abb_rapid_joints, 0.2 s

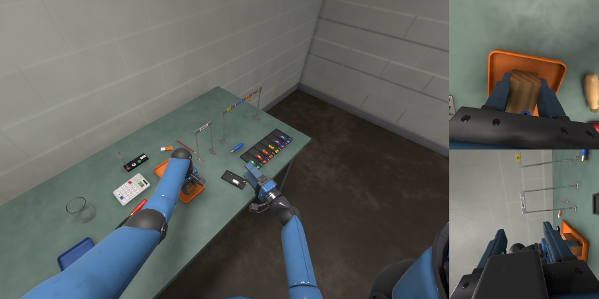R joints 11 -9 92 105 -40 -19, 566 -171 194, 88 46 7, 9 -2 -100, 64. L joints -14 38 42 0 -79 51, 621 80 33, 0 0 -100, -60 80 0, 44. Torso joints 801. Base. Camera 107 -11 874, 65 -9 -76, -14 -99 0
T_ROB_R: MoveAbsJ [11.4,-8.6,92.0,104.6,-40.2,-18.9], vmax, fine, tool0;
T_ROB_R: g_MoveTo 64.1;
T_ROB_L: MoveAbsJ [-14.1,37.8,41.5,-0.1,-79.0,50.7], vmax, fine, tool0;
T_ROB_L: g_MoveTo 44.5;
Set_torso [801.5];
Set_base [0.0,0.0,0.0];

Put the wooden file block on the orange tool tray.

T_ROB_R: MoveAbsJ [11.3,-8.5,91.9,104.6,-40.2,-18.9], vmax, fine, tool0;
T_ROB_L: MoveAbsJ [-14.1,38.0,40.9,-0.2,-78.5,50.7], vmax, fine, tool0;
T_ROB_L: g_MoveTo 31.2;
Set_base [-0.1,0.0,0.0];
